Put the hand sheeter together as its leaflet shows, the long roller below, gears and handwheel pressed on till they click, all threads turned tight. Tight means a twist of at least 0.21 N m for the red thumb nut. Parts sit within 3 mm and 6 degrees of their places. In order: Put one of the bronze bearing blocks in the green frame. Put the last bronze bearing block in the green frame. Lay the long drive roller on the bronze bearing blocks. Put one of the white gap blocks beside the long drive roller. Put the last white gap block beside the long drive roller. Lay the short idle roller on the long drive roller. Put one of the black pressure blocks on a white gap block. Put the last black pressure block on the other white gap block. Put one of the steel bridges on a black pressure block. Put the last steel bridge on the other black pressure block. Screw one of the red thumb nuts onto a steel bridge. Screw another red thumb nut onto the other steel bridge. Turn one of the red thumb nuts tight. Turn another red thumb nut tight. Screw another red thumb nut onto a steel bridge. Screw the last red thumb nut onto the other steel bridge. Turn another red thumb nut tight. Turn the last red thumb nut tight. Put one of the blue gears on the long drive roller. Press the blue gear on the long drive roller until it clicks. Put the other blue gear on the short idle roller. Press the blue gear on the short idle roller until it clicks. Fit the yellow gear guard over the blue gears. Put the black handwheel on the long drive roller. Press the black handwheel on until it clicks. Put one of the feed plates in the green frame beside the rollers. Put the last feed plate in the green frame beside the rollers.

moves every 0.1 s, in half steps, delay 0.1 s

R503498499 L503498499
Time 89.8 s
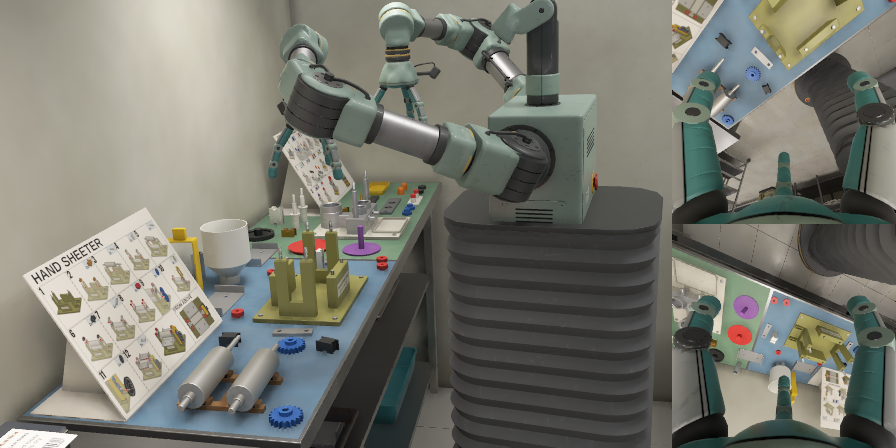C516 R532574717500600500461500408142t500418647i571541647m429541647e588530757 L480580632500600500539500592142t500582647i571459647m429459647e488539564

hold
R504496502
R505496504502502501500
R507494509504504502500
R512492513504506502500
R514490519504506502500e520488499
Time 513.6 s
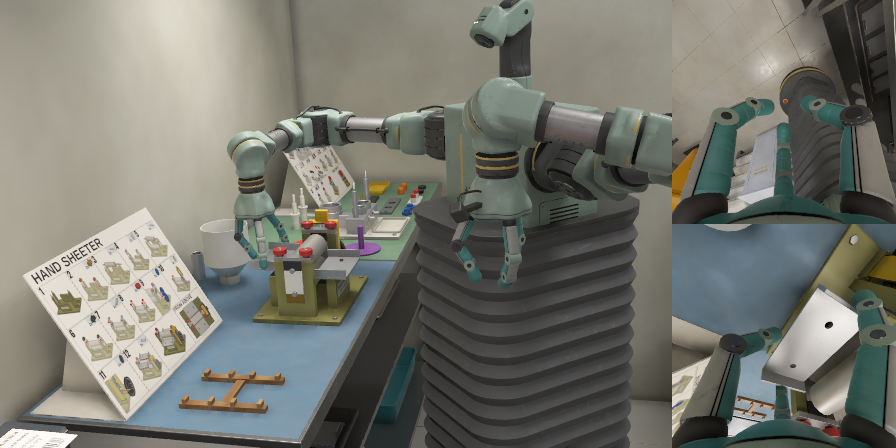C516 R443636673500600500596500474108t500488646i576539645m422540644e482575732 L549599514499600500404499528033t500530647i518489647m482489647e613555490

R519502495500502494500
R519500495500502494500
R514498497
hold
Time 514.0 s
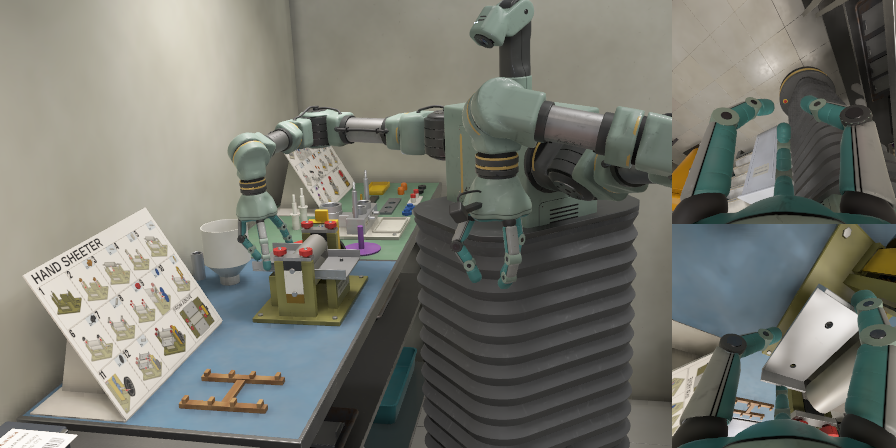C516 R445637672504600500596496473108t500488646i576539645m422540644e481575732 L548599514499600500404499528033t500530647i518489647m482489647e613555490

hold
R502498501
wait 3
R502498501
R502502501
R502508501
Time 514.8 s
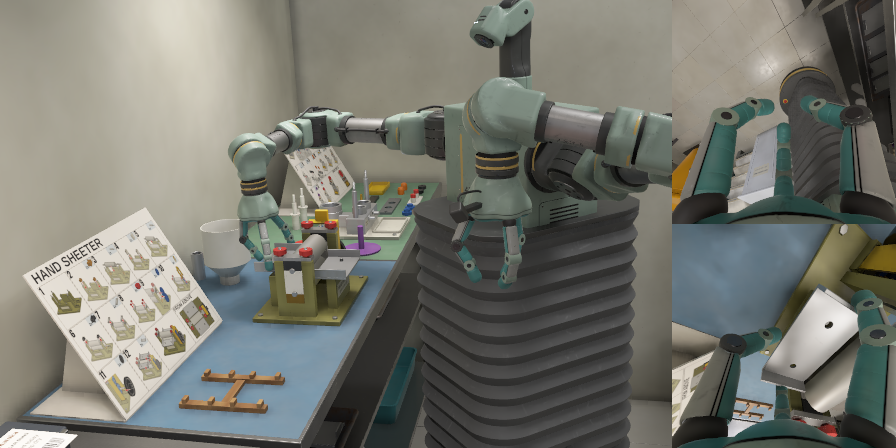C516 R446637672505600500596495473107t500488646i576539645m422540644e481575731 L549599514499600500404499528033t500530647i518489647m482489647e613555490

R502510501
R502510501
R502508501
R502508501
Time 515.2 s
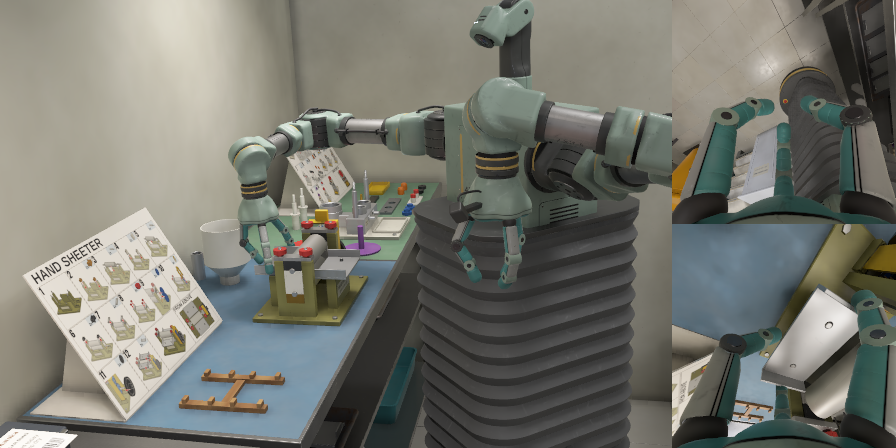C516 R446639672505600500596495473107t500488646i576539645m422540644e481576731 L548599514499600500404499528033t500530647i518489647m482489647e613555490

R502510501
R502508501
R502496501
hold
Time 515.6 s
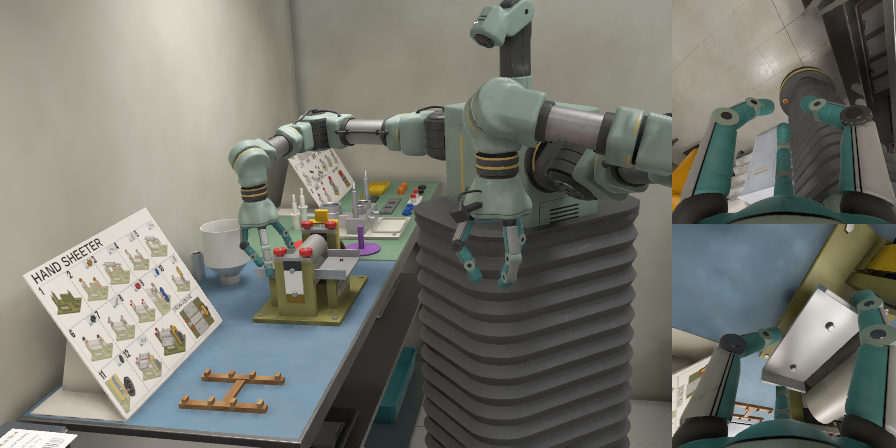C516 R446641672505600500596495473108t500488646i576539645m422540644e481577731 L549599514499600500404499528033t500530647i518489647m482489647e613555490

hold
hold
hold
hold
Ri498501501m500501500
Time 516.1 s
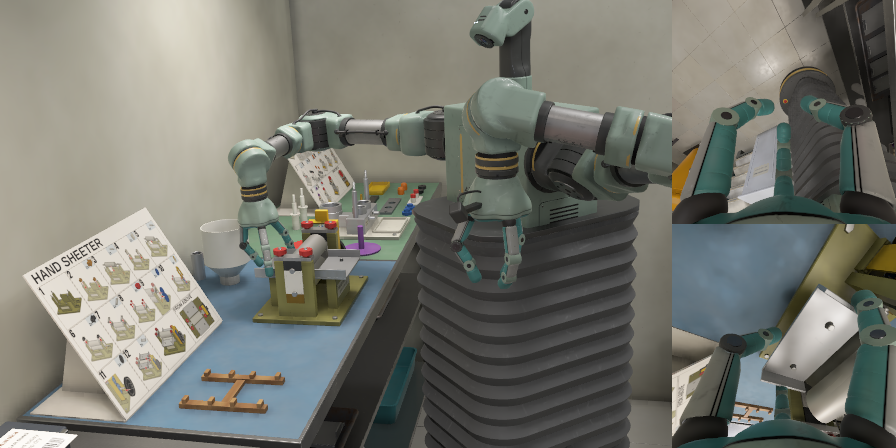C516 R446641672505600500596495473108t500488646i576539645m422540644e481577731 L549599514499600500404499528033t500530647i518489647m482489647e613555490

Ri511507493m490506493
Ri516510488m485509489
Ri515509489m486509489
R502498501i503503497m499503498
Ri494499504m507499505
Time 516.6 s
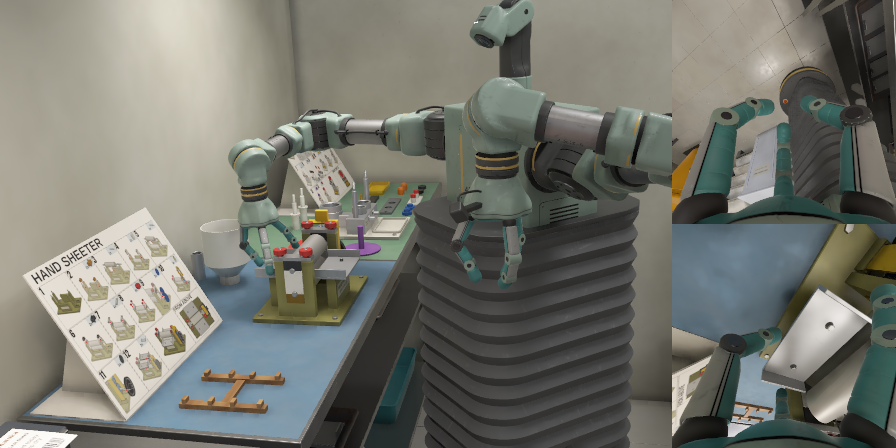C516 R446641672505600500596495473128t500488646i590548636m409548635e481577731 L549599514499600500404499528033t500530647i518489647m482489647e613555490

Ri492498505m509498506
Ri494499503m506499504
Rt500502499i497500502
hold
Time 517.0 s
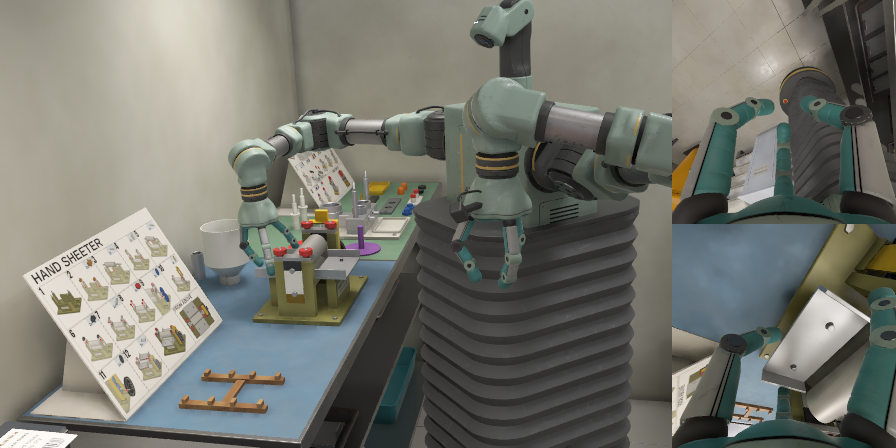C516 R446641672505600500596495473120t500488646i584547639m416548639e481577731 L549599514499600500404499528033t500530647i518489647m482489647e613555490

Ri499500501m501500501
hold
Rt500499501
R502494501
R502474501
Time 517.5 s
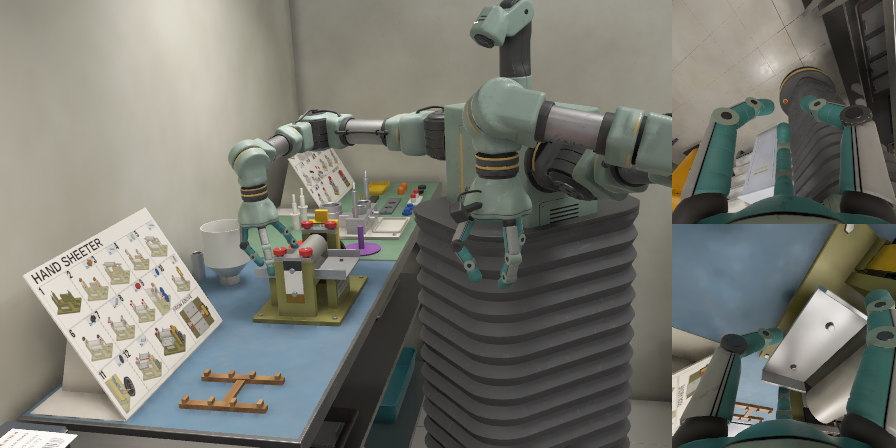C516 R446641672505600500596495473118t500489646i582547640m418548640e481577731 L549599514499600500404499528033t500530647i518489647m482489647e613555490

R504448502
R510418502
R518396503501500503500
R532382507500500504500
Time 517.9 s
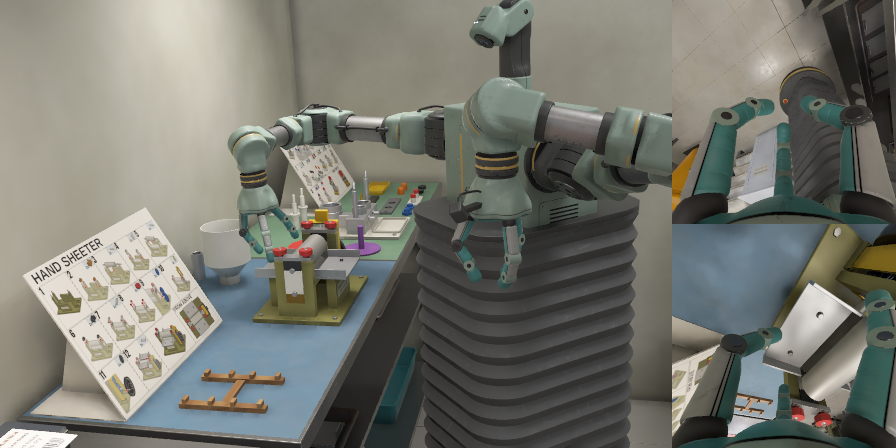C516 R447630672505600500596495472118t500489646i582547640m418548640e482574732 L548599514499600500404499528033t500530647i518489647m482489647e613555490

R546380510500500504500
R563386515500500504500
R575396518
R583412519501500503500
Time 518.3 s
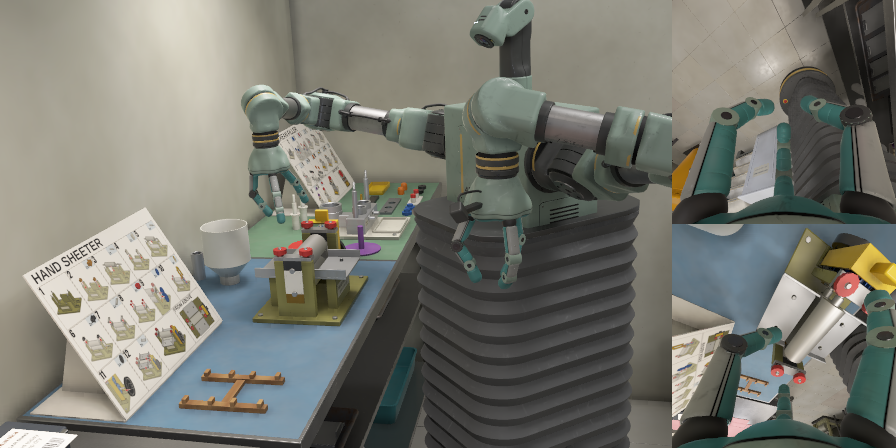C516 R455609674501600500596499473118t500489646i582547640m418548640e485566735 L549599514499600500404499528033t500530647i518489647m482489647e613555490

R583430519
R568460515
R547486511500500500500
R524500505
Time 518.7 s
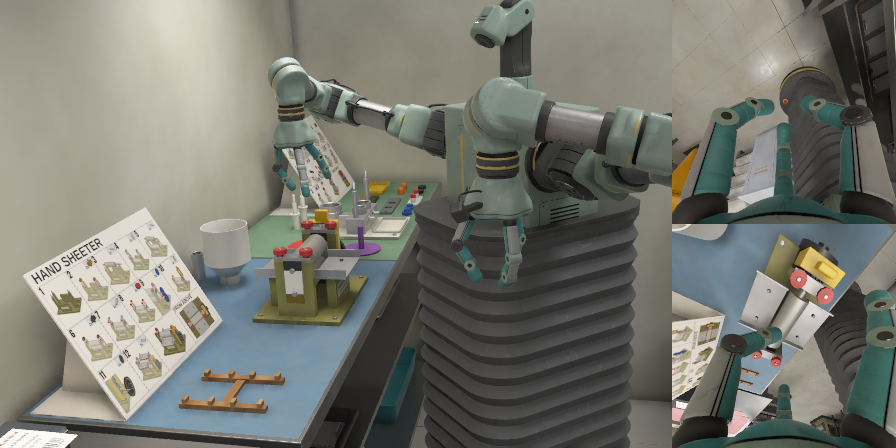C516 R469598677500600500596500473118t500489646i582547640m418548640e490561740 L549599514499600500404499528033t500530647i518489647m482489647e613555490

hold
R504500502
hold
hold
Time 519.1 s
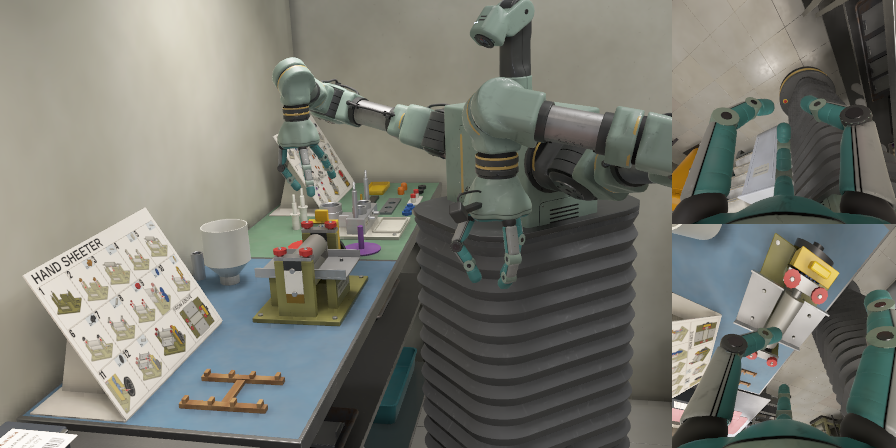C516 R471598677500600500596500472118t500489646i582547640m418548640e491562741 L548599514499600500404499528033t500530647i518489647m482489647e613555490

hold
hold
hold
hold
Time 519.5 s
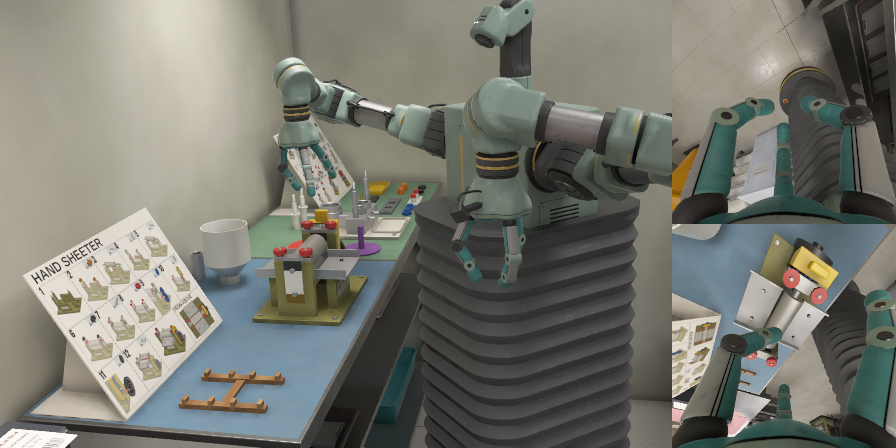C516 R471598677500600500596500472118t500489646i582547640m418548640e491562741 L549599514499600500404499528033t500530647i518489647m482489647e613555490

hold
hold
hold
hold
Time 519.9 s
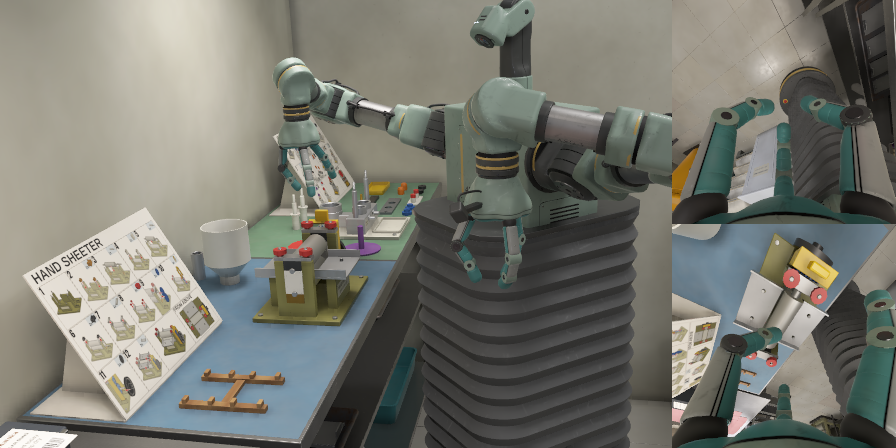C516 R471598677500600500596500472118t500489646i582547640m418548640e491562741 L549599514499600500404499528033t500530647i518489647m482489647e613555490

done
